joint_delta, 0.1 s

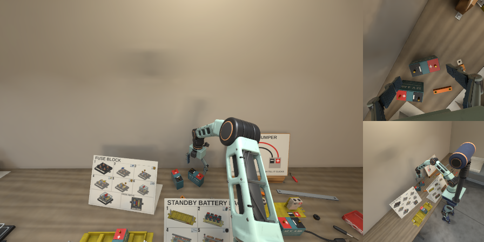R joints 11 54 23 77 -22 54 -121, 628 33 130, 0 1 -100, -68 -74 0, 130. Torso joints 450. Base. Camera 12 135 798, 90 0 -44, 0 -100 0

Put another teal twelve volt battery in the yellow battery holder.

R499511497501497488501500 B500500500
